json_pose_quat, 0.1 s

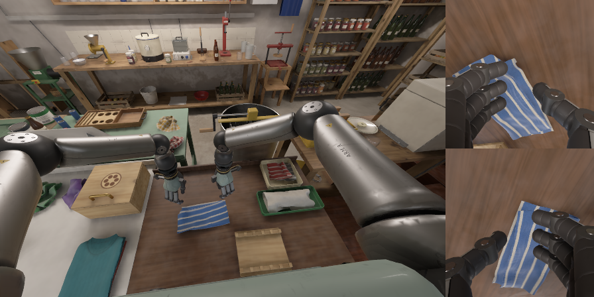R 491 -46 98, -13 4 -99, -88 -46 10, 28, tips 0 -24 145, 23 22 147, 0 22 147, -23 22 147. L 485 162 100, -14 -5 -99, 89 -44 -11, 28, tips 0 24 145, 23 -22 147, 0 -22 147, -23 -22 147. Base. Camera 136 -8 777, 68 -8 -73, -11 -99 0
{"right": {"position": [0.491, -0.046, 0.098], "rotation": [0.018, 0.853, -0.517, -0.067], "gripper": 0.028, "thumb": [0.000, -0.024, 0.145], "index": [0.023, 0.022, 0.147], "middle": [0.000, 0.022, 0.147], "ring": [-0.023, 0.022, 0.147]}, "left": {"position": [0.485, 0.162, 0.100], "rotation": [0.018, -0.844, -0.531, 0.073], "gripper": 0.028, "thumb": [0.000, 0.024, 0.145], "index": [0.023, -0.022, 0.147], "middle": [0.000, -0.022, 0.147], "ring": [-0.023, -0.022, 0.147]}, "base": [0.000, 0.000, 0.000]}

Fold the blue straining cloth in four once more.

{"right": {"position": [0.490, -0.044, 0.098], "rotation": [0.017, 0.843, -0.534, -0.066], "gripper": 0.032, "thumb": [0.000, -0.027, 0.145], "index": [0.023, 0.025, 0.147], "middle": [0.000, 0.025, 0.147], "ring": [-0.023, 0.025, 0.147]}, "left": {"position": [0.485, 0.163, 0.102], "rotation": [0.017, -0.843, -0.532, 0.072], "gripper": 0.031, "thumb": [0.000, 0.027, 0.145], "index": [0.023, -0.025, 0.147], "middle": [0.000, -0.025, 0.147], "ring": [-0.023, -0.025, 0.147]}}
